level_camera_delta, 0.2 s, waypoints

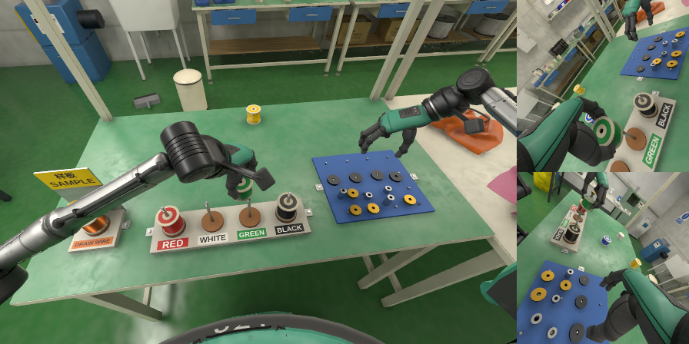R 337 437 431, -1 100 0, -97 -1 23, 74, tips 15 2 125, 23 91 126, 7 91 125, -10 40 66, -22 39 60. L -36 408 296, -1 100 0, -40 0 -92, 42, tips 15 -18 124, 24 -74 125, 6 -76 125, -10 -43 56, -22 -42 51. Base. Head -8 49. Camera 569, 0 78 63, 100 -1 0

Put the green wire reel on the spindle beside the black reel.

R500500500500500500501t500500500m500500500r500500499l501499499 L514509494500505499486t501482497i499509498m500509498r500500500l500500500 B500500500 E499500
